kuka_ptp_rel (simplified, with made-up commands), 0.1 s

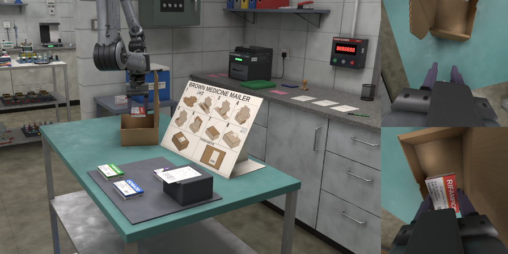R joints -2 17 -69 101 -33 -83 11, 121 15 127, 0 0 -100, 100 3 0, 59. L joints 3 79 -76 122 -17 -21 11, 123 271 175, 1 -37 -93, -100 -2 0, 34. Torso joints 755. Base. Camera 129 -1635 560, 13 95 -29, 99 -13 1

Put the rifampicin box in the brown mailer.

R: PTP_REL {A1 2.69, A2 -1.36, A3 -3.71, A4 -5.09, A5 2.47, A6 3.66, A7 0.69}
R: GRIP(54.9)
L: PTP_REL {A1 -0.01, A2 0.10, A3 0.00, A4 0.00, A5 0.02, A6 0.06, A7 -0.01}
